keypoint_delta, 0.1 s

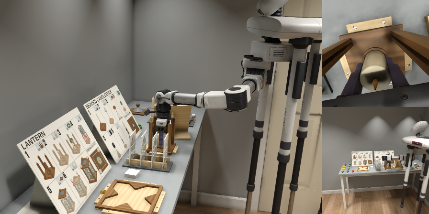R 23 624 1539, -1 100 0, 16 0 99, 43. Base. Camera 672, 1 28 96, 100 -3 0

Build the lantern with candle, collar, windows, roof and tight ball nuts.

R500500500498500487502500513
